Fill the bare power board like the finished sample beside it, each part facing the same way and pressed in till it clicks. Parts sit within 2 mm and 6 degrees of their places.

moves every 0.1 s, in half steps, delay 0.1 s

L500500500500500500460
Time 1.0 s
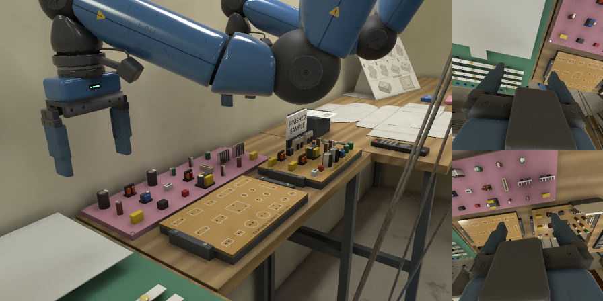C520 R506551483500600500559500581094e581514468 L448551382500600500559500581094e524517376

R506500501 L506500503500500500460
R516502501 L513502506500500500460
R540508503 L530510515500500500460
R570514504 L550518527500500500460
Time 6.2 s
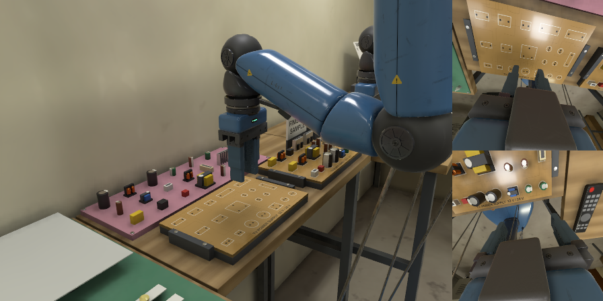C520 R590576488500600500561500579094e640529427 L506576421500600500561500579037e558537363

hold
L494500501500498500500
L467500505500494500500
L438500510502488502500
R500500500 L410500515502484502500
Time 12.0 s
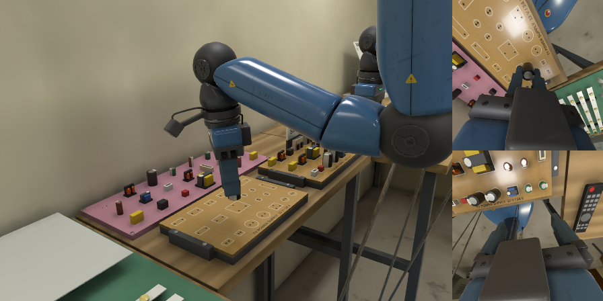C520 R590576488500600500561500579094e640529427 L503578408508600500498500400023e562537364

L528530490500548500500
L509542497500516498500
L500540500
L498530500500500500500
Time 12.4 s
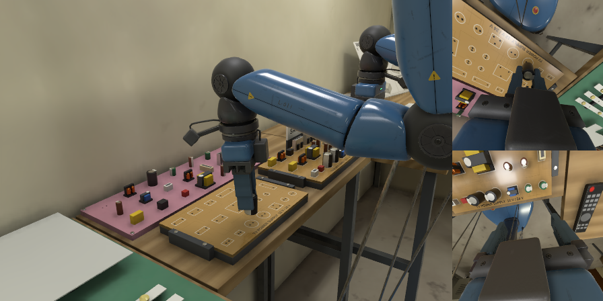C520 R590576488500600500561500579094e640529427 L507586406509600498476500403023e566536361

L500518500
L500506500
hold
hold
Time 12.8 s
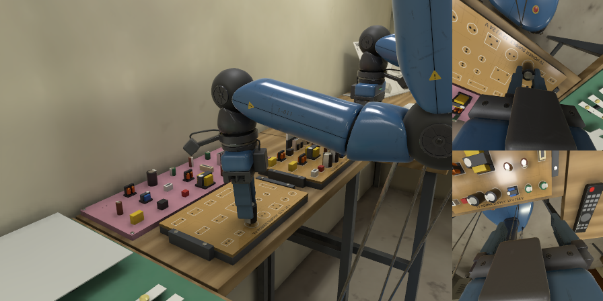C520 R590576488500600500561500579094e640529427 L506588406508600498476500403023e566536361

hold
L502502500
L504504499
hold
L502502500
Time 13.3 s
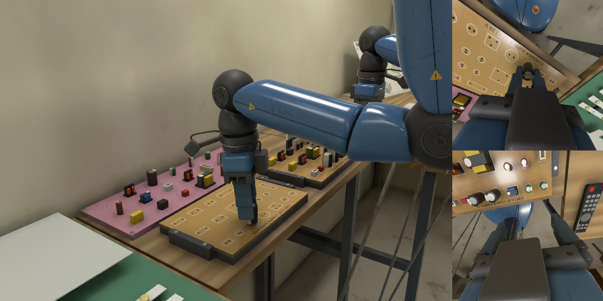C520 R590576488500600500561500579094e640529427 L507589406509600498476500403023e566536360

L500504500
L500504500
hold
hold
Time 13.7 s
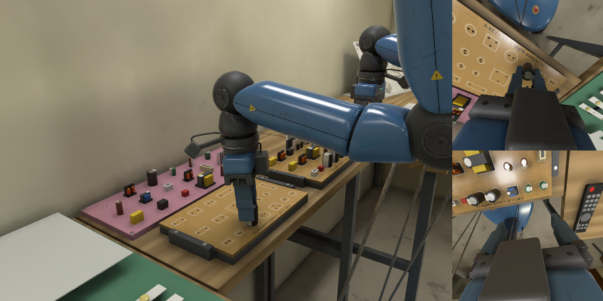C520 R590576488500600500561500579094e640529427 L507590406509600498476500403023e566536360

L500500500
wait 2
L500508500
L500516500
L500518500
L500520500
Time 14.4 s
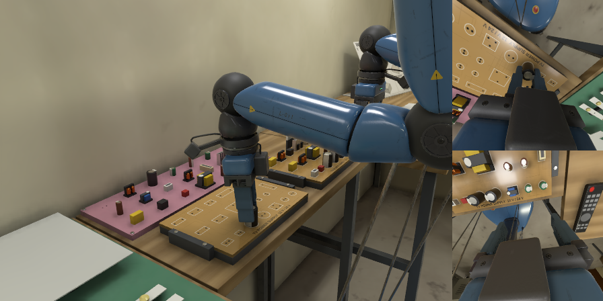C520 R590576488500600500561500579094e640529427 L507590406509600498476500403023e566536361

L500522500
hold
hold
L500514500
L500508500
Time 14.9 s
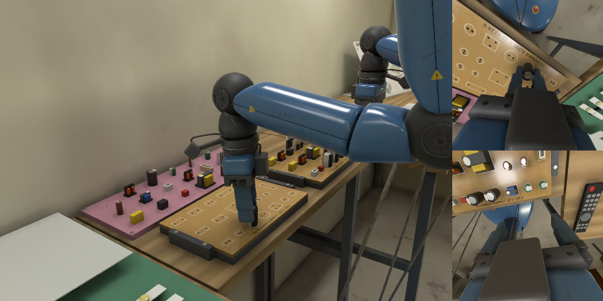C520 R591576488500600500561500579094e640529427 L507590406509600498476500403023e566536361

L500504500
L500500500500500500510
L500498500500500500509
hold
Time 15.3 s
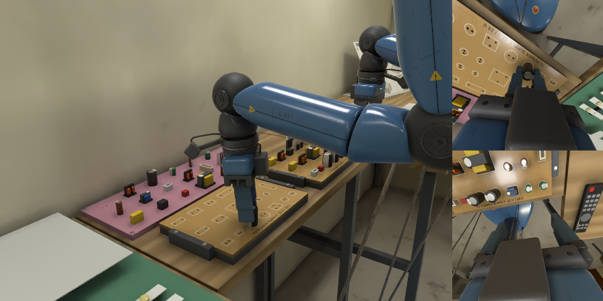C520 R590576488500600500561500579094e640529427 L507590406509600498476500403030e566536360

hold
L500498500500500500504
L500488500
L500476502500496500500
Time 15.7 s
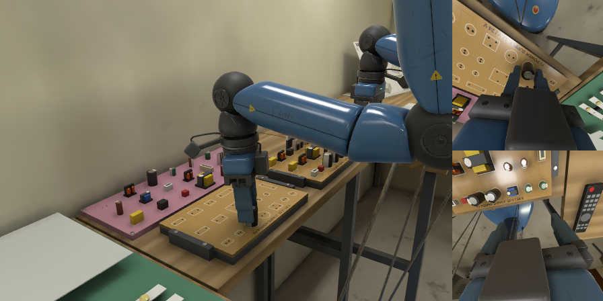C520 R590576488500600500561500579094e640529427 L507589406509600498476500403032e566536360

L491468507500482500500
L478468512500464500500
L453480529500434500500
L427494547500410500500
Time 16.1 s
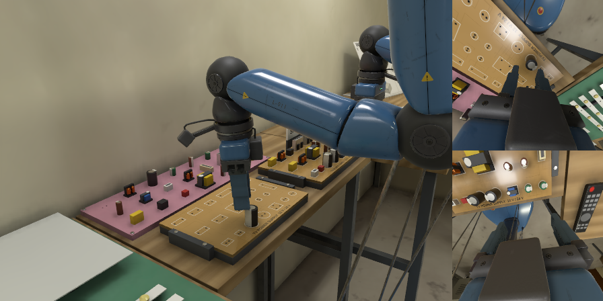C520 R590576488500600500561500579094e640529427 L501583410508600501506500400037e561537365

L412500554500398500500
L407500558500396500500
L407500558500396500500
L408498556500396500500
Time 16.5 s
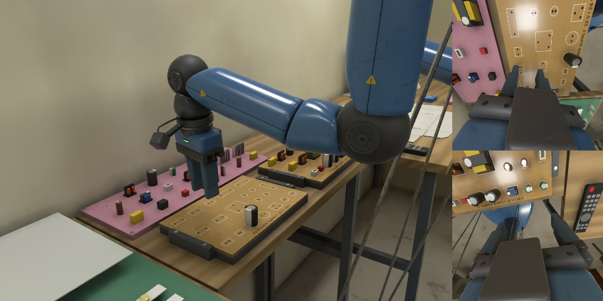C520 R590576488500600500561500579094e640529427 L481583422506600506575500434037e544538376

L406498555500396500500
L408498556500396502500
L406500555500396502500
L406502553500396500500
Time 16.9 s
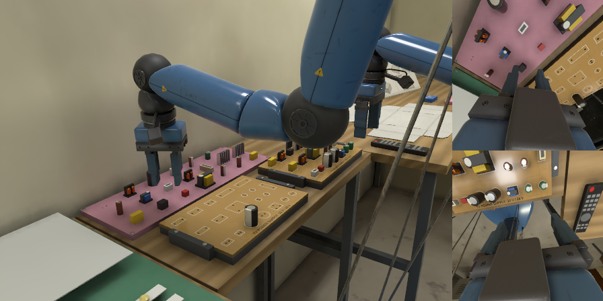C520 R590576488500600500561500579094e640529427 L460583435499600508600500509037e527535387

L410506552502396500500
L419510547500402502500
L444516531500424502500
L471520517502450502500
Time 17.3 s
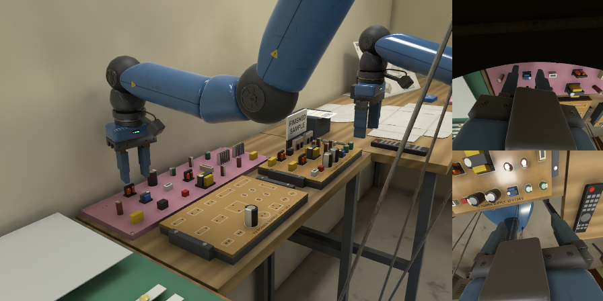C520 R590576488500600500561500579094e640529427 L442585445494600506570500572037e513527397

L491514507502474502500
hold
L502500498500500500500
hold
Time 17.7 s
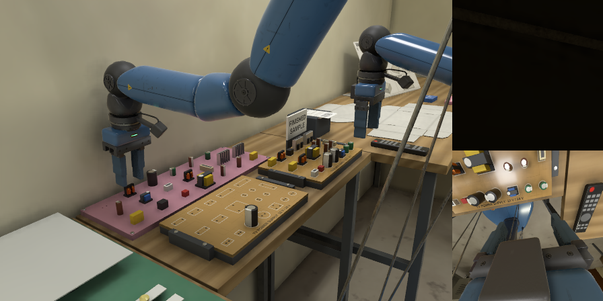C520 R590576488500600500561500579094e640529427 L441587446493600505561500579037e512527398

L500504500
L500516500
L500526500
L500528500
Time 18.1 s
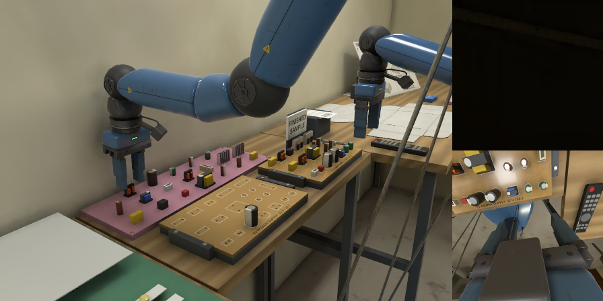C520 R590576488500600500561500579094e640529427 L441590446493600505561500579037e511527398

L500526500
L500518500
L500510500
hold
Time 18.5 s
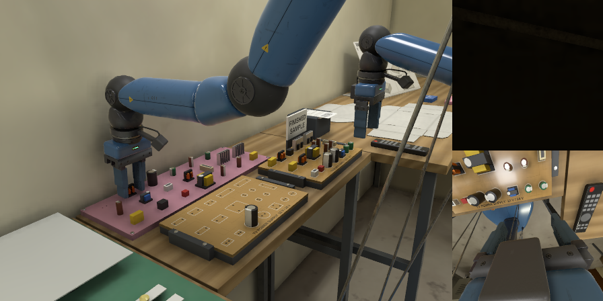C520 R590576488500600500561500579094e640529427 L441595446493600505561500579037e511526398

hold
L500498500500500500485
hold
hold
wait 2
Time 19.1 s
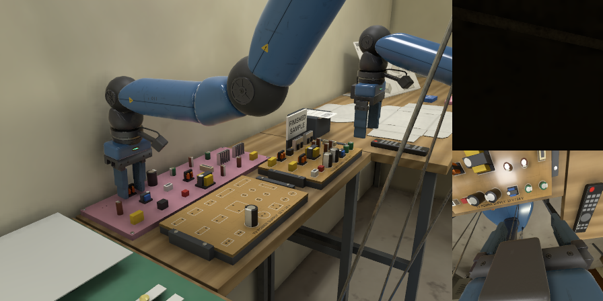C520 R590576488500600500561500579094e640529427 L441595446493600505561500579029e511526398

L502500500500500500495
hold
hold
hold
L500486500
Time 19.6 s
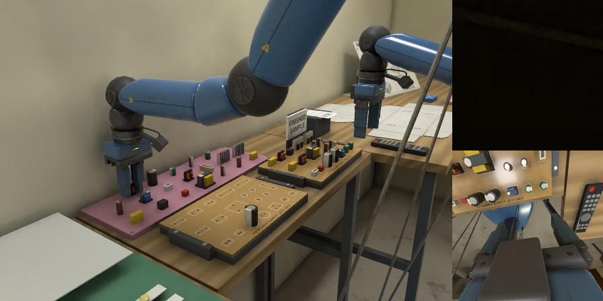C520 R590576488500600500561500579094e640529427 L441595446493600505561500579025e511526398

L502470498500500500490
L510456491
L523450484
L550460466
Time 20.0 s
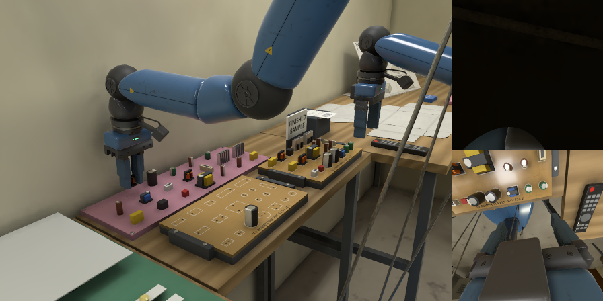C520 R590576488500600500561500579094e640529427 L443586444493600505561500579025e514528396

L578476448
L594488437
L600498434
L600502434
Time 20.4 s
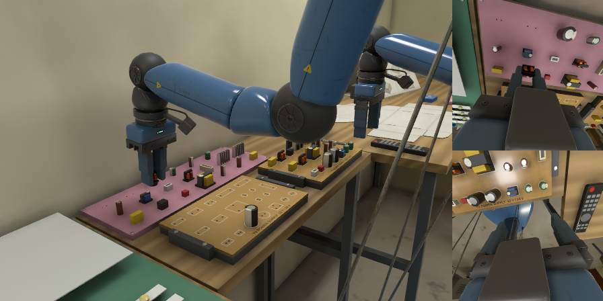C520 R590576488500600500561500579094e640529427 L463582431492600506561500579025e533536384

L596504437
L578516448
L557530461
L530534479
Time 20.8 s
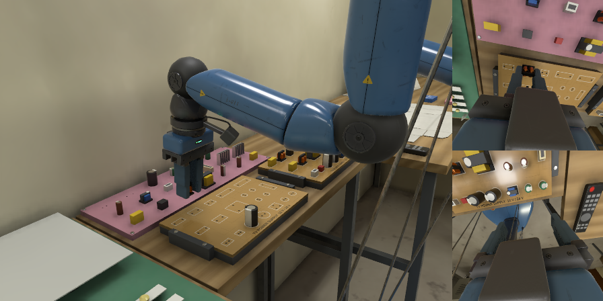C520 R590576488500600500561500579094e640529427 L480586419493600505561500579025e550538372

L509532493
L502522500
L500514502
L500508500
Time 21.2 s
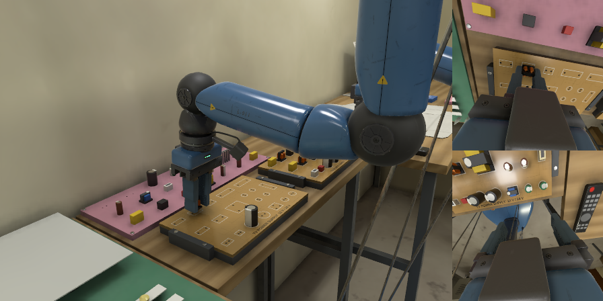C520 R590576488500600500561500579094e640529427 L481591419493600505561500579025e552538371

L500504500
hold
hold
L500508500
L500516500
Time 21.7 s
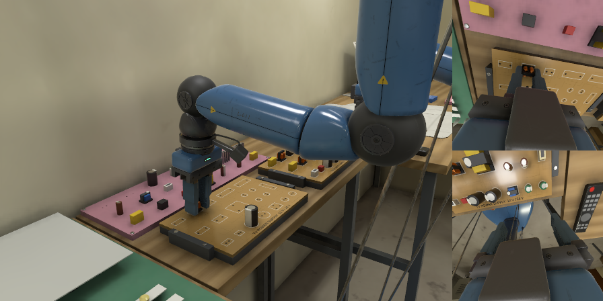C520 R590576488500600500561500579094e640529427 L481592419493600505561500579025e552538371

L500520498
L500522498
L500524498
hold
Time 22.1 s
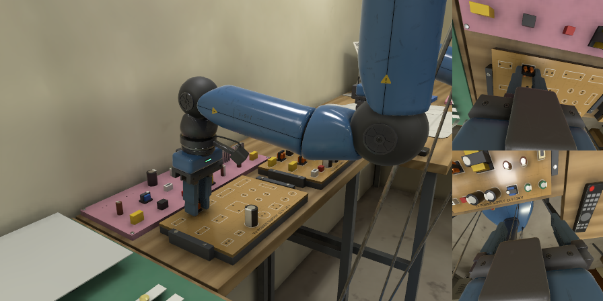C520 R591576488500600500561500579094e640529427 L481592419492600506561500579025e552538371

hold
L502514500
L502508500
L502502500
L502500500498500498510
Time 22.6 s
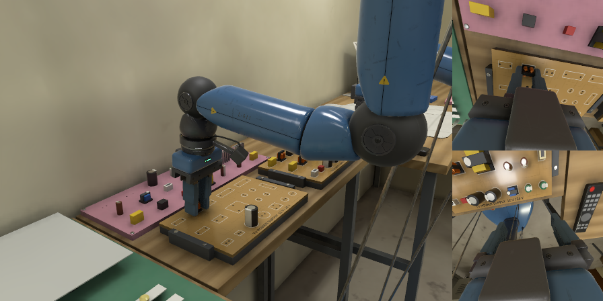C520 R590576488500600500561500579094e640529427 L481592419492600506561500579025e552538371

L500498500498500498508
hold
hold
L500498500
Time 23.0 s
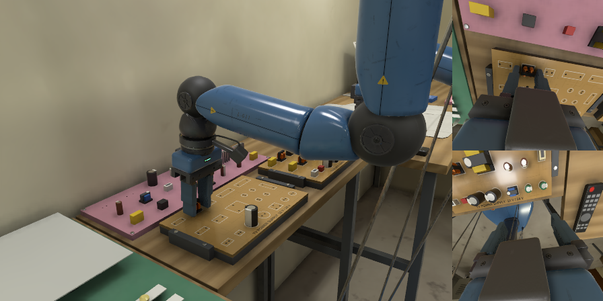C520 R590576488500600500561500579094e640529427 L481592419493600505561500579033e552538371

L500486500500500500503
L500474502
L494464509500498500500
L484462522500496500500
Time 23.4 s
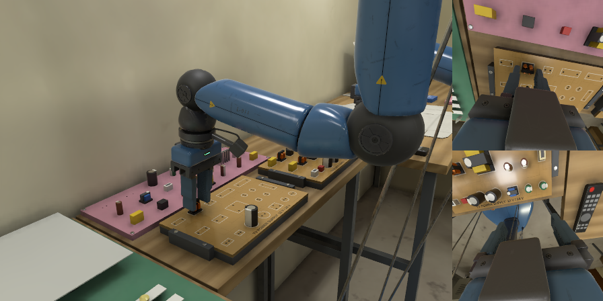C520 R590576488500600500561500579094e640529427 L481587420493600505561500579036e551538372

L463476551500492500500
L445490576500488500500
L434496592500488500500
L429500598500488500500
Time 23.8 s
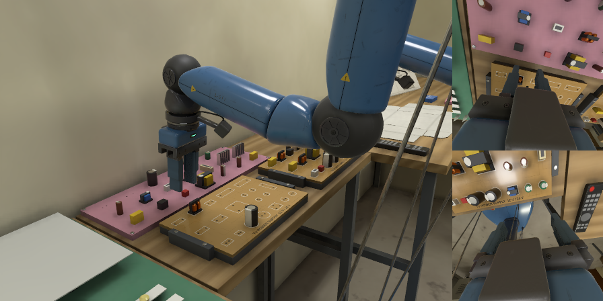C520 R590576488500600500561500579094e640529427 L470583435492600505555500584036e536537383

L429500598500488500500
L434498594500488500500
L444500578502488500500
L458502560502490500500
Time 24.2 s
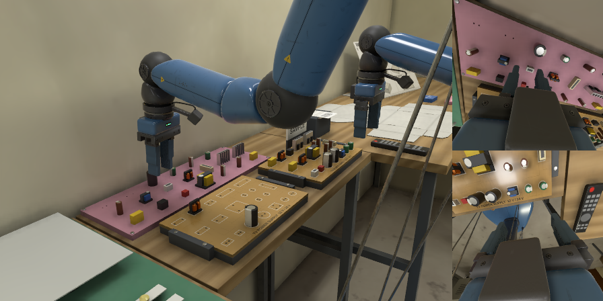C520 R590576488500600500561500579094e640529427 L455584455493600503546500589036e519529400

L474506534502494500500
L490508511
hold
hold
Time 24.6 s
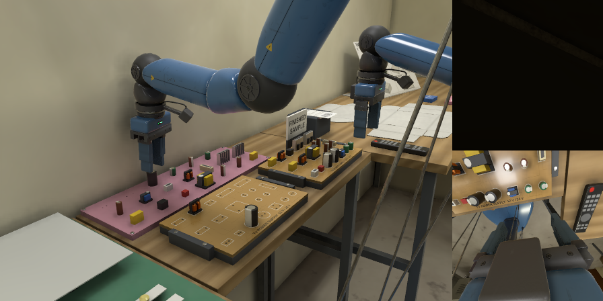C520 R590576488500600500561500579094e640529427 L452585460493600504544500590036e515527403

hold
hold
L500514502
L500528502
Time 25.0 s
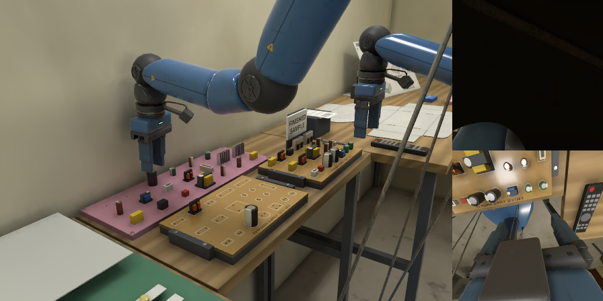C520 R590576488500600500561500579094e640529427 L452586460492600504544500590036e515527403

L500530500
L500528498
L500518498
L502508500
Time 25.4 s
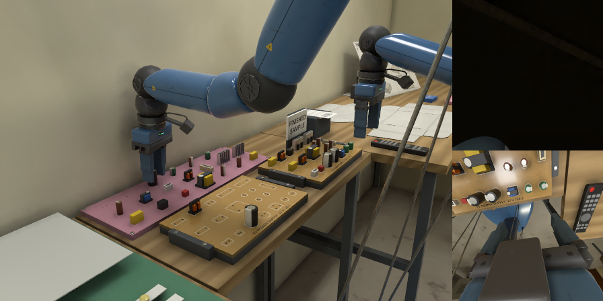C520 R590576488500600500561500579094e640529427 L452592460492600504544500590036e515526404

hold
L500500500
L500500500500498500485
hold
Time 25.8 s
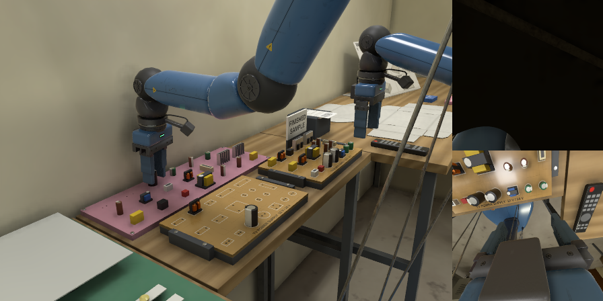C520 R590576488500600500561500579094e640529427 L452593460492600504543500590036e515526404

hold
hold
hold
hold
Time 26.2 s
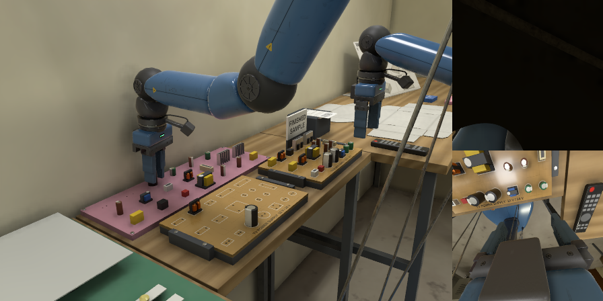C520 R590576488500600500561500579094e640529427 L452592460492600504543500590024e515526404

hold
L500498500500500500496
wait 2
L500500500
L500498500500502500500
L500486498500504500500
L505470495500510500490
L523454486498540500500
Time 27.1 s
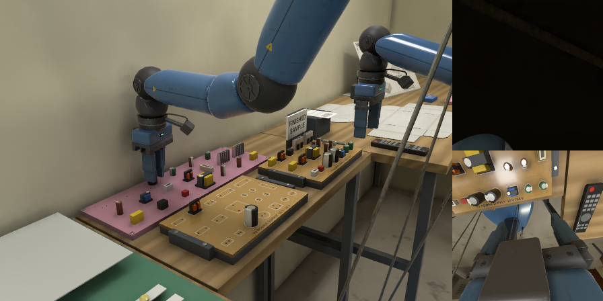C520 R590576488500600500561500579094e640529427 L452590460492600504546500589024e516527403

L541442472498572500500
L560446459500592500500
L571460449500602500500
L578480444500606500500
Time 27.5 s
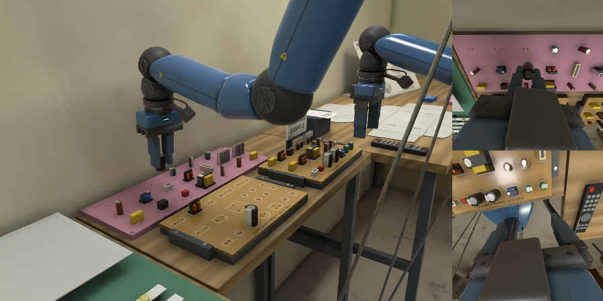C520 R590576488500600500561500579094e640529427 L462579453495600508587500550023e526533394

L578494444498608498500
L578500444498608500500
L578502444500606500500
L578502444500606498500
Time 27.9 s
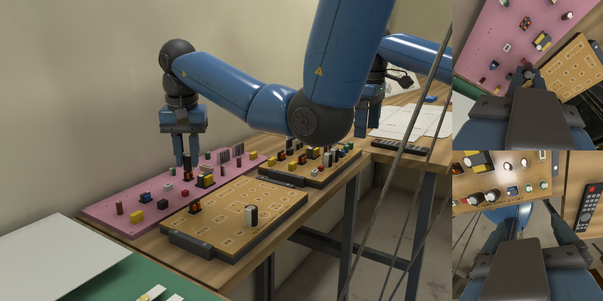C520 R590576488500600500561500579094e640529427 L480577440502600508595501470023e539537382

L576500444498606498500
L577500442498606500500
L577502442500606500500
L574506443500606500500
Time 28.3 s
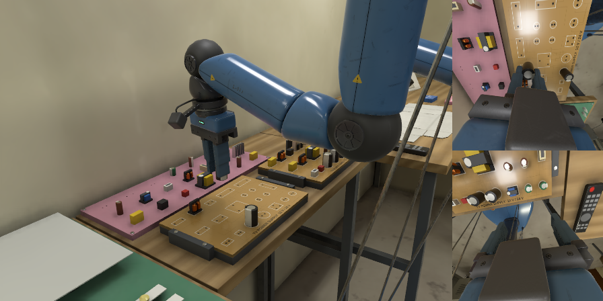C520 R590576488500600500561500579094e640529427 L497577427508600504543500410023e551538371

L572512445500604500500
L558526455500594500500
L542540468498578498500
L521542483498548498500
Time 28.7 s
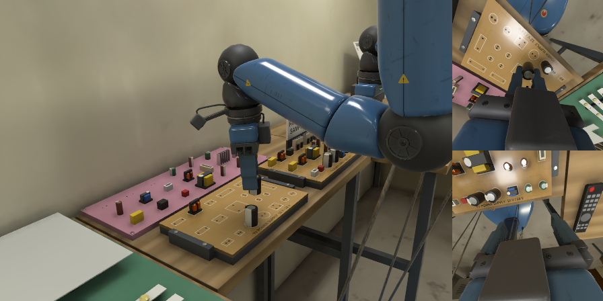C520 R590576488500600500561500579094e640529427 L511582416508600497470500405023e561536360

L505534495500518500500
L500524500
L500514500
L500506500
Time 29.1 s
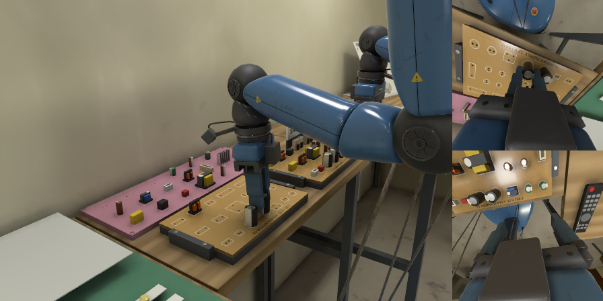C520 R590576488500600500561500579094e640529427 L513589415508600496456500410023e562536358

L500502500
L500502500
hold
hold
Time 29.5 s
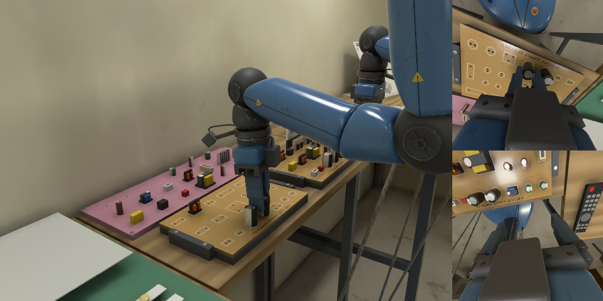C520 R590576488500600500561500579094e640529427 L513590415508600496457500410023e562536358

hold
L500508500
L500514500
L500516500
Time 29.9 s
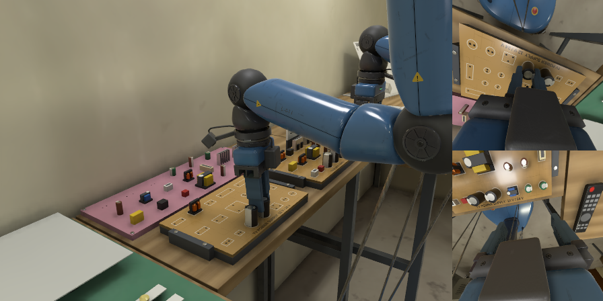C520 R590576488500600500561500579094e640529427 L513590415508600496457500410023e562536358

L500520500
hold
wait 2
L500514500
L502508500
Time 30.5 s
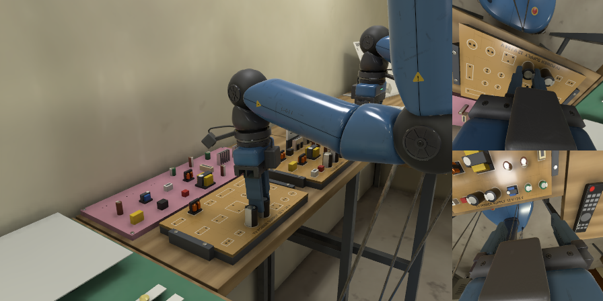C520 R591576488500600500561500579094e640529427 L513590415508600496457500410023e562536359

L502502500
L502498500500500500510
L500498500500500500509
hold
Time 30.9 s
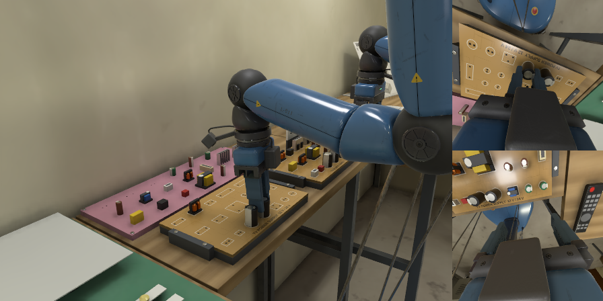C520 R590576488500600500561500579094e640529427 L513590415508600496456500410023e562536358

hold
hold
hold
L500498500
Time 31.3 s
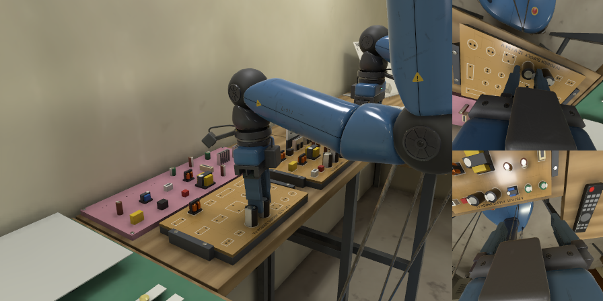C520 R590576488500600500561500579094e640529427 L513590415508600496457500410032e562536358

L500486500
L500474500500498500500
L495464507500482500500
L485462520500462500500
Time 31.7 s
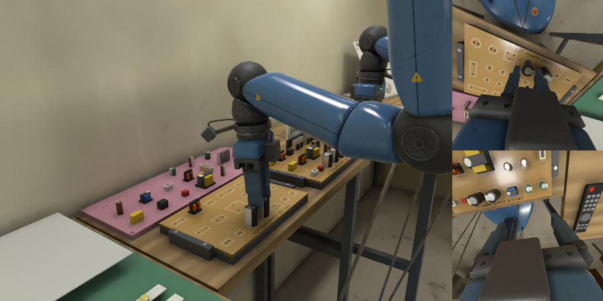C520 R590576488500600500561500579094e640529427 L513585416508600496462500408032e561536359

L467474541500434500500
L449490562500410500495
L437498573500398500500
L435500576500396500500
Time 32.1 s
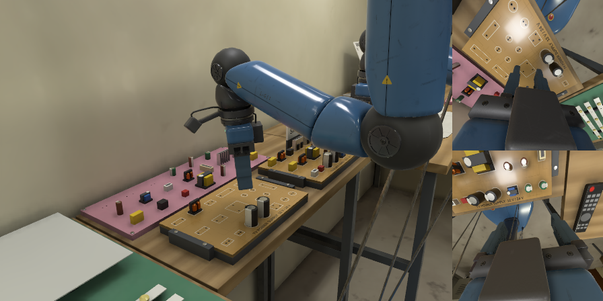C520 R590576488500600500561500579094e640529427 L502581428509600502524500403032e552538370

L434500578500394500500
L434500578500394500500
L435498576500396500500
L433498576500396502500
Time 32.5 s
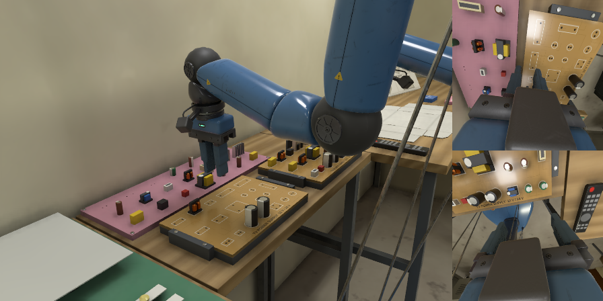C520 R590576488500600500561500579094e640529427 L487581445505600507587499451027e538537384

L433500576500396502500
L433500576502396502500
L433500576502396502500
L435502572500396500500
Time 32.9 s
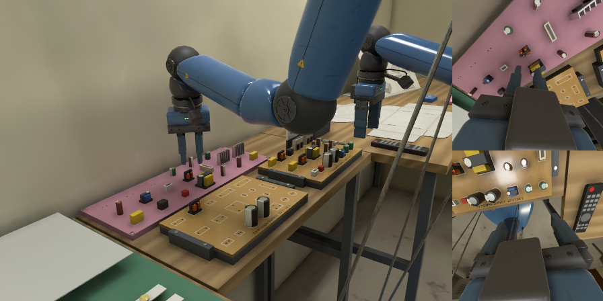C520 R590576488500600500561500579094e640529427 L472581463498600508596500528027e526532399

L445516562500404500500
L456528545502416502500
L476532524502448502500
L493528507500480500500
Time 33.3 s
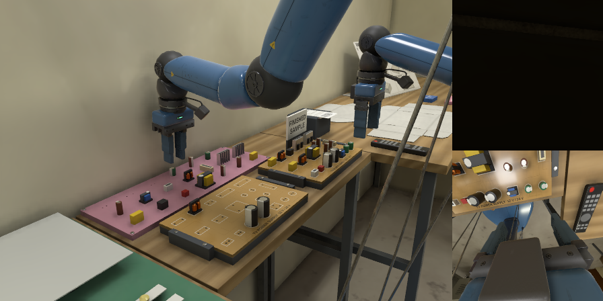C520 R590576489500600500561500579094e640529427 L462587473493600505563500577027e518525409

L500516498500494500500
hold
hold
hold
